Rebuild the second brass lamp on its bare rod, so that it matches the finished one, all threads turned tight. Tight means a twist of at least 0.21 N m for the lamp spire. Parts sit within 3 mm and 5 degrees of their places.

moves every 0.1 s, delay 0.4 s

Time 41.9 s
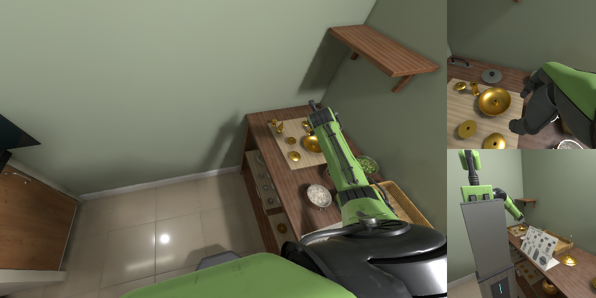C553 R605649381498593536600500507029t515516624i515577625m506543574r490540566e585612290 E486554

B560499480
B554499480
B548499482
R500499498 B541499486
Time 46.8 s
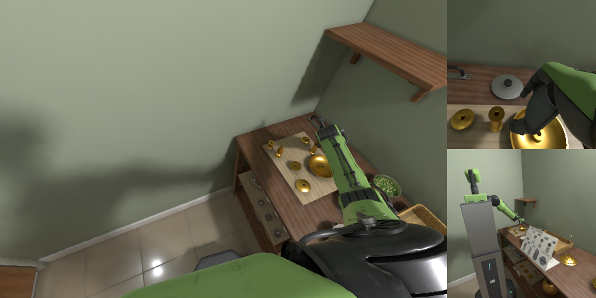C553 R619669379498593535600500507029t515516624i515577625m506543574r490540566e584612288 E486554

R499506506500495499500
R499505505500496499500
R499503502
R500501500500499500500
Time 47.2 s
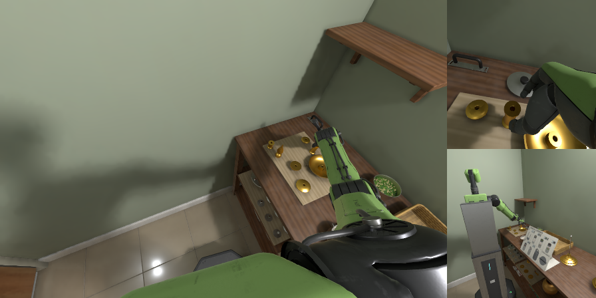C553 R617675385492593535598500520029t515516624i515577625m506543574r490540566e580611293 E486554

hold
hold
Rt500505500i500496500
Ri500495500
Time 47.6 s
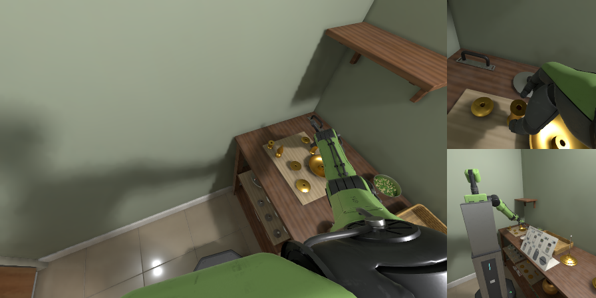C553 R617677387491593535597500525029t515516624i515577625m506543574r490540566e579611294 E486554

Rt500505500
Rt500504500i500496500
Rt500504500i500496500
Rt500504500i500496500
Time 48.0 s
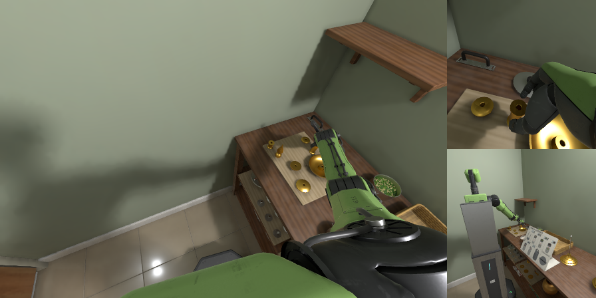C553 R617677387491593535597500525024t515519624i515574625m506543574r490540566e579611294 E486554

Rt500504500i500496500
Rt500499500i500496500
Ri500495500
Rt500505499i500497499
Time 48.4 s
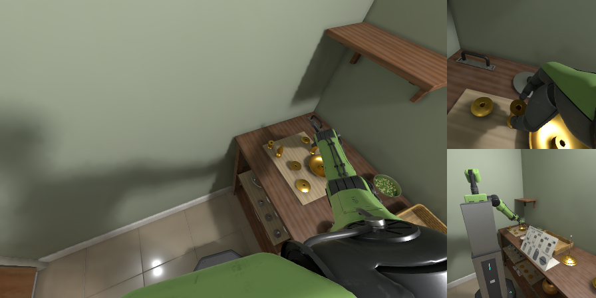C553 R617677387491593535597500525018t515524624i515570625m506543574r490540566e579611295 E486554

Rt501514497i501489497m500500498r500500498
R499500500t502521494i503482494m500500497r500500497
R499499500t502522494i503480494m500500497
R500493500500502500500i503480493m500500497r500500497
R500485500501504500500m500500497r500500497
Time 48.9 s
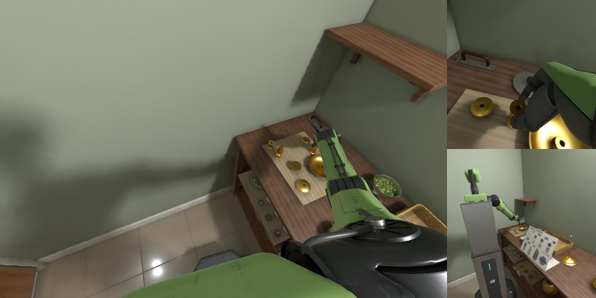C553 R617677387491593535597500525016t515524624i515567625m506543574r490540566e579611294 E486554

R500478499501506500500m500500497
R501473497500508500500m500500497r500501497
R504468494500511500500
R506465491500514500500m500500497r500501497
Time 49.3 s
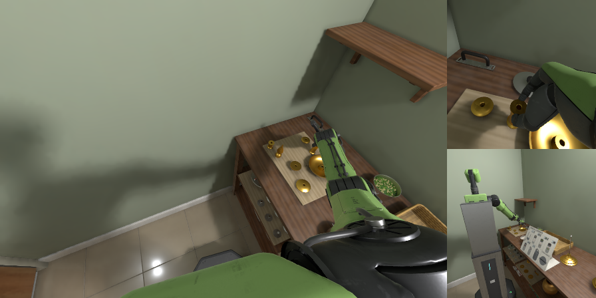C553 R617675387492593535597500523014t515526624i515567625m506544570r490540562e580611293 E486554

R507464489500516500500
R507464487500517500500m500500497r500501498
R506465486499517500500
R505466486499517500500
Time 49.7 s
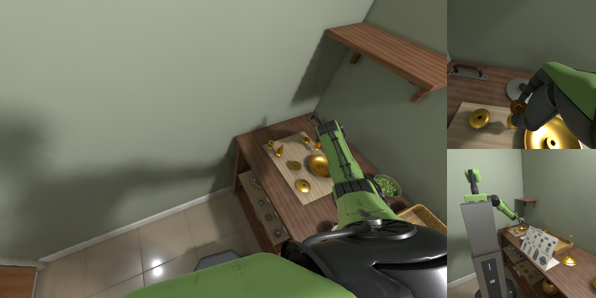C553 R619663385497593536600499509014t515526624i515566625m506544567r490541559e584610291 E486554

R504468487500516500500m500501499r500501499
R504472487500515500500
R503478489500512500500
R502485493500508500500
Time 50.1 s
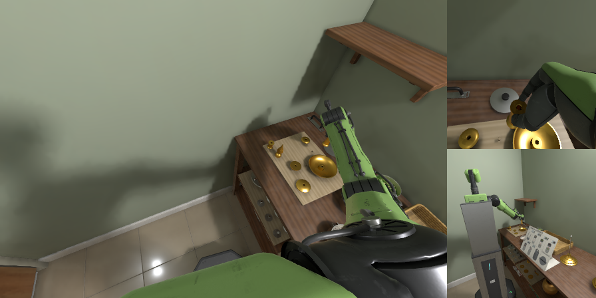C553 R622648379506593535599499484014t515526624i515566625m506544564r490542556e588606292 E486554

R501492496
hold
hold
hold
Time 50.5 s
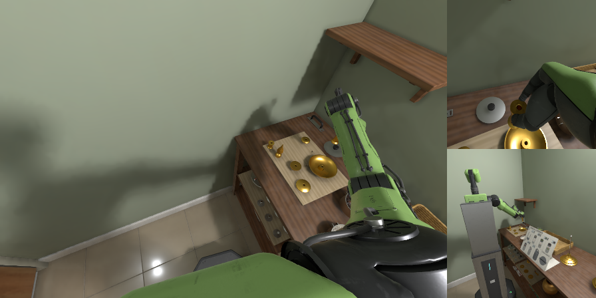C553 R624639375512593534594500466014t515526624i515566625m506545563r490543556e590603293 E486554

B500500498
B500500493
B500500484
B500500474
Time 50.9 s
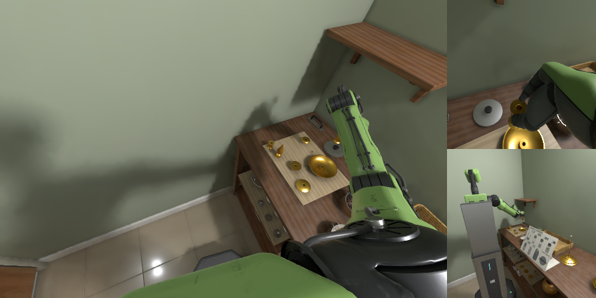C553 R624637374514593534593500464014t515526624i515566625m506545563r490543556e590603293 E486554

R501498499 B500500465
R501498499500501500500 B500500458
R500499499 B500500450
B500500444
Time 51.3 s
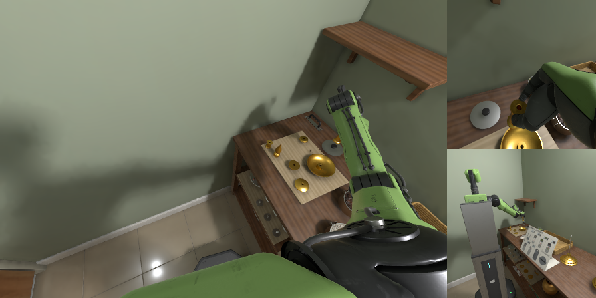C553 R624637374514593534593499464014t515526624i515566625m506545563r490543556e591603292 E486554

R500499499 B500500438
B500500432
B500500427
B500500423
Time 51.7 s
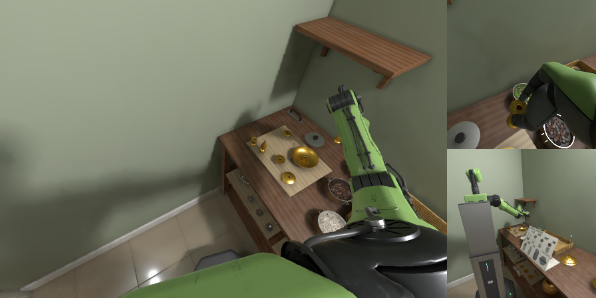C553 R624637373514593533593500463014t515526624i515566625m506545563r490543556e592603291 E486554

B500500421
B500500419
B500500417
R500499499 B500500416
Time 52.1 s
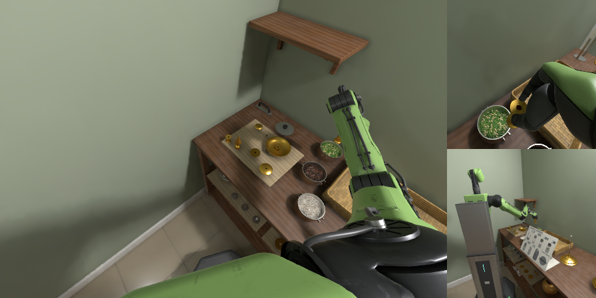C553 R625637373514593533593499463014t515526624i515566625m506545563r490543556e592603290 E486554

B500500417
B500500420
B500500422
B500500425
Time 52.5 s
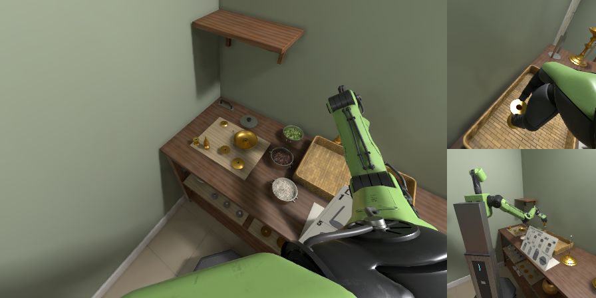C553 R625637373514593533593499463014t515526624i515566625m506545563r490543556e592603290 E486554

B500500430
B500500435
R499498499 B500500442
R498498500 B500500448
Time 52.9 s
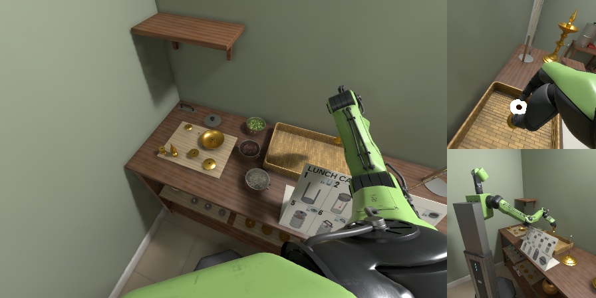C553 R625637374514593533593499463014t515526624i515566625m506545563r490543556e592603291 E486554

B500500455
B500500463
B500500471
R498499500 B500500480
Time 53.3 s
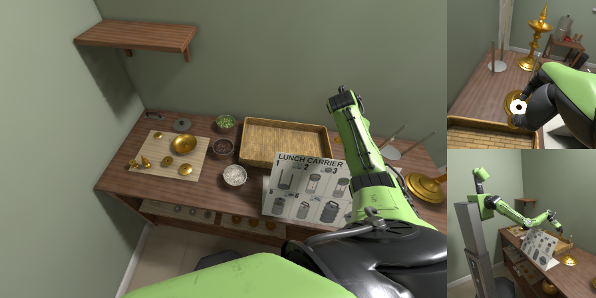C553 R624637374514593533593499463014t515526624i515566625m506545563r490543556e591603292 E486554

B500500488
hold
R499498500
hold
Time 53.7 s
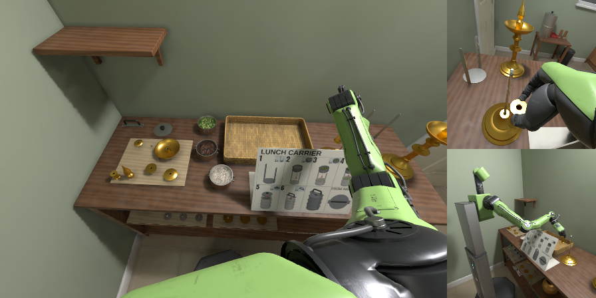C553 R624637374514593533593500463014t515526624i515566625m506545563r490543556e590603293 E486554

hold
hold
E495496
E474481
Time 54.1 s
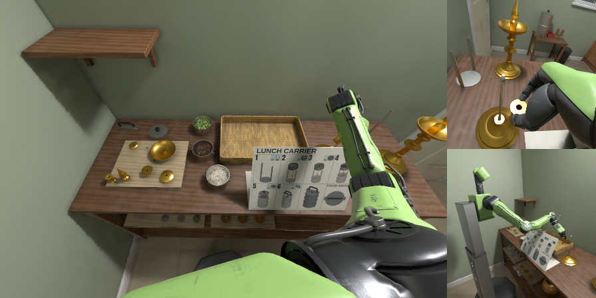C553 R624637374514593533593500463014t515526624i515566625m506545563r490543556e590603293 E486554

E448462
E429448
E431450
E453466
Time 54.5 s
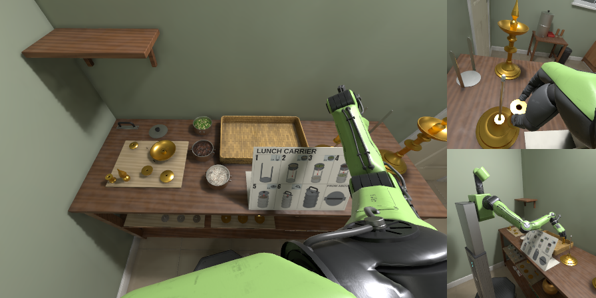C553 R623637375513593534593500464014t515526624i515566625m506545563r490543556e589603294 E485553

hold
hold
Rt504521494i503481494
R499499499500500500500
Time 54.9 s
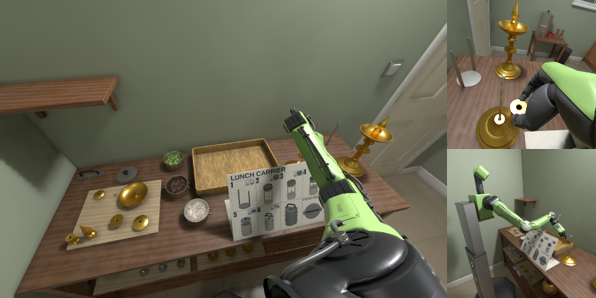C543 R586640398505593536599500487014t515526624i515566625m506545563r490543556e572606312 E472543

R500499499
hold
R499497500
R499489502
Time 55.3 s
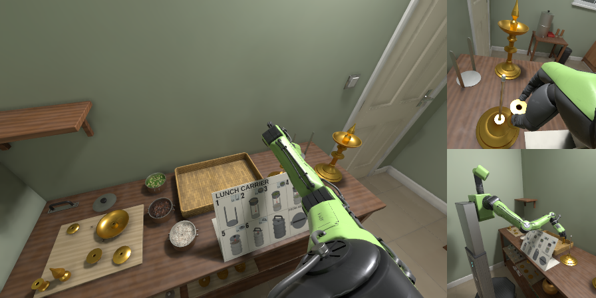C539 R572641404502593536600500495014t515526624i515566625m506545563r490543556e565607317 E467540

R499478504
R500466507500499500500
R500459509500498500500
R501455510500497500500
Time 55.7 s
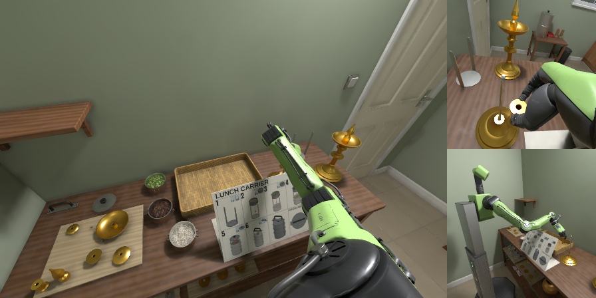C539 R571641404502593536600500495014t516526624i515567625m506545563r490543556e565607318 E467540

R504457511500496500500t501521494
R512468513500496500500
R519480514
R519491511
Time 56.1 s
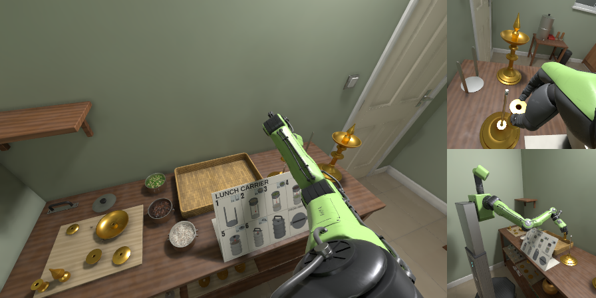C539 R572626408501593536600500497014t516526624i515567625m506545563r490543556e565600323 E467540

R515498508
R508500504
hold
hold
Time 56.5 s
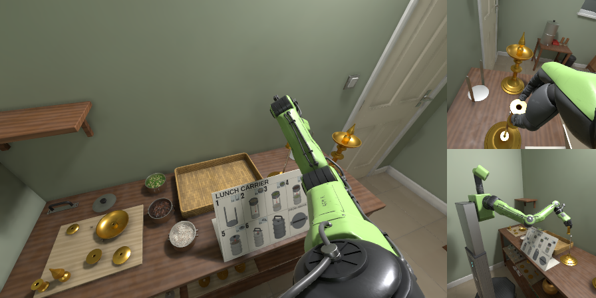C539 R577614414500593536600500501014t515526624i515567625m506545563r490543556e565593327 E467540

hold
hold
hold
R500498499
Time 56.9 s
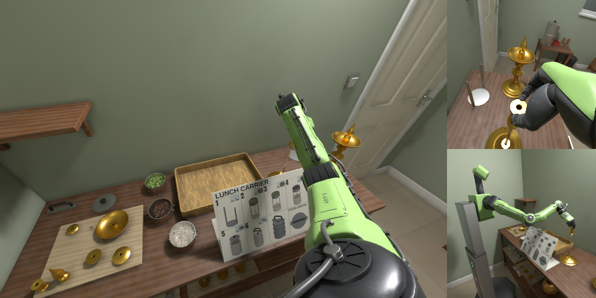C539 R580614415500593536600500501014t515526624i515567625m506545563r490543556e565593327 E467540

R500498499
hold
hold
R500503499
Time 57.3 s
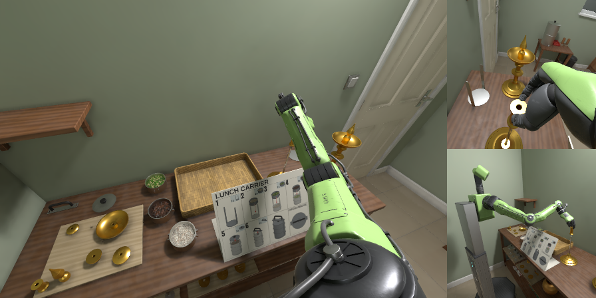C539 R580614415500593536600500501014t515526624i515567625m506545563r490543556e565593327 E467540

R500506499501501500500
R499508500
R499507500
R499507499
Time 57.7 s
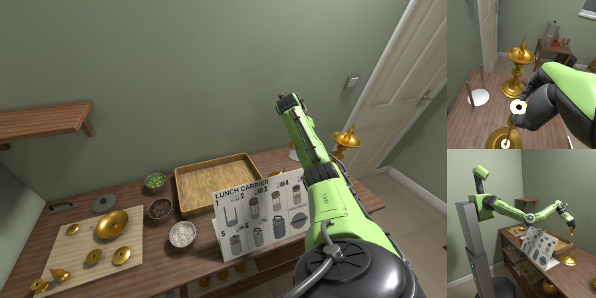C539 R580614415500593536600500501014t515526624i515567625m506545563r490543556e565593327 E467540

R500509499
R500518499
R500528499
R499536500500499500500
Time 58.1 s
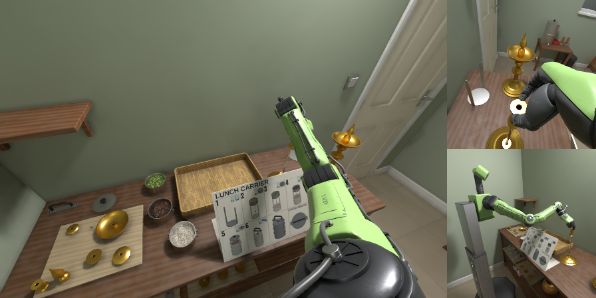C539 R580618415500593537600500500014t515526624i515567625m506545563r490543556e565594326 E467540

R500540500500498500500
R500542499500496500500
R500541499500495500500
R500541499501493500500
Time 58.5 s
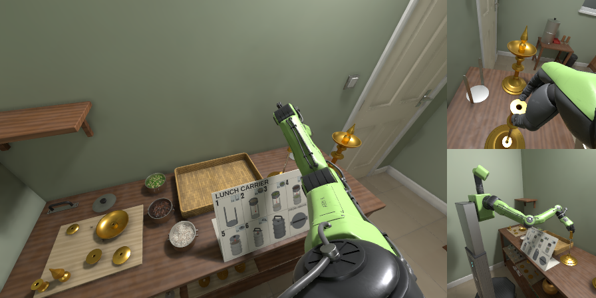C539 R580628415500593537600500501014t515526624i515567625m506545563r490543556e564598324 E467540

R501540499501492500500
R501537499500492500500
R501530500500492500500
R501523499500493500500
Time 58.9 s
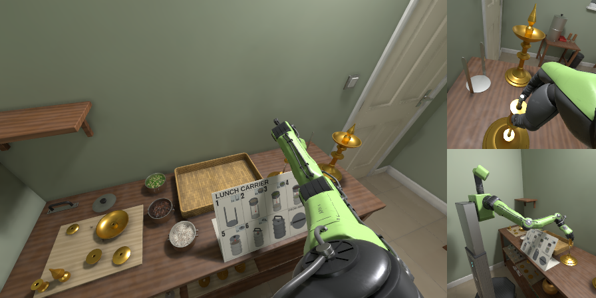C539 R581646415498593536600500507014t515526624i515567625m506545563r490543556e563604321 E467540

R500518499500495500500
R501513500500496500500
R501508500500497500500
R500503499
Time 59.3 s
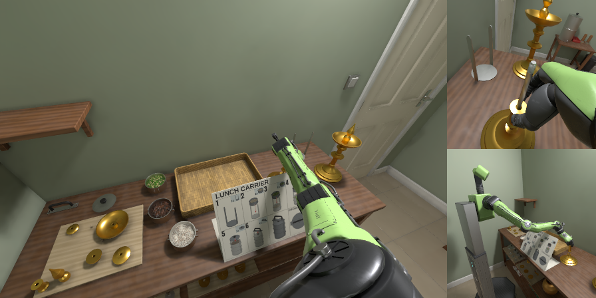C539 R581662415493593536598500519014t515526624i515567625m506545563r490543556e562607319 E467540

hold
hold
R500501500
hold
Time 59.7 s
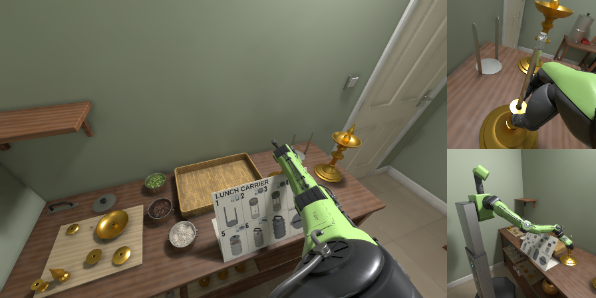C539 R581667415491593536597500524014t515526624i515566625m506545563r490543556e561608319 E467540

hold
Rt502516496i502485496
Rt501505499i501495499
Rt500499500i500501500
Rt500498500i500502500
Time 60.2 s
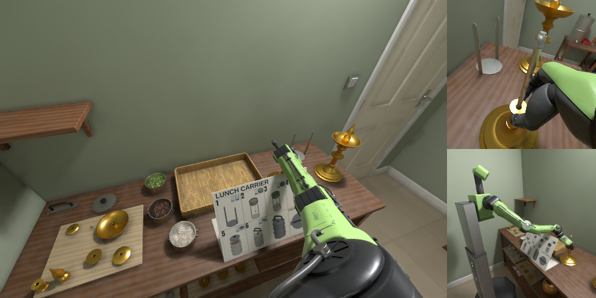C539 R581667416491593536597500524014t516526624i515567625m506545563r490543556e561608319 E467540

Rt500497500i500503500
Rt500496500i500504500
Rt500494500i500506500m500499505r500498504
Rt499495500m500500506r500499505
Rm500500506r500499505
Rm500500506r500499506
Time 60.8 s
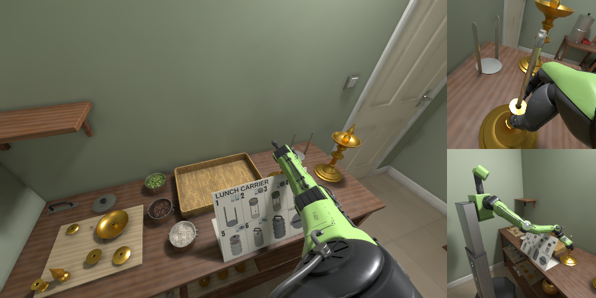C539 R581667415491593535597500524020t516523624i516570625m506545563r490543556e561608319 E467540

Rm500499505r500499505
Rr500499504
Rm500500502
Rr500500501
